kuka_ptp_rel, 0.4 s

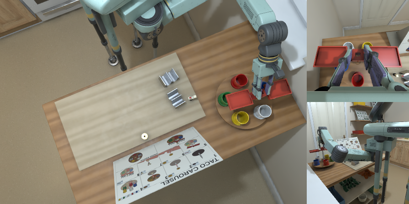R joints -82 104 64 102 72 70 -3, 763 156 236, 60 -26 -75, -39 -92 0, 31. Torso joints 619. Base. Camera 646 -304 1120, -13 11 -99, 62 78 0

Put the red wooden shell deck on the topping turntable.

PTP_REL {A1 -0.57, A2 -1.49, A3 1.63, A4 2.05, A5 1.66, A6 -1.68, A7 -0.48}
GRIP(20.7)
